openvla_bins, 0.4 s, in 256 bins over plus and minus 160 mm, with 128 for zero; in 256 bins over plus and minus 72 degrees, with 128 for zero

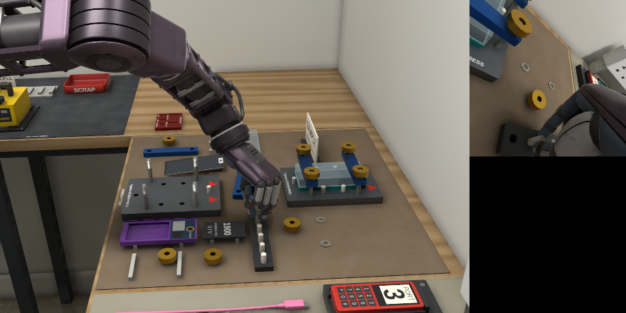R 37 92 891, -8 95 31, 89 21 -40, 0, tips 13 32 104, 14 47 105, 5 36 59, -8 34 53, -17 33 48. Base. Camera 537, -2 -88 -48

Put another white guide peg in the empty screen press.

100 100 142 128 128 128 0 128 128 128 128 129 128 128 128 126 128 128 126 128 128 126 128 128 128
